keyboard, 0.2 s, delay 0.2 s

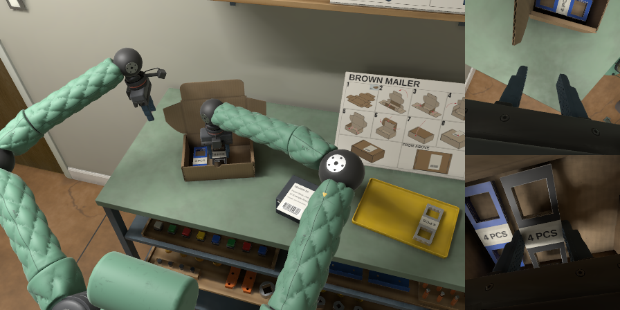R -129 1131 1075, 1 100 0, 100 -1 4, 51. L -347 939 1107, 14 99 -2, 3 -2 -100, 42. Base. Camera 2100, -5 73 69, 100 7 0

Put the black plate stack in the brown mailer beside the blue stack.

R> a9 f6 w2 x9
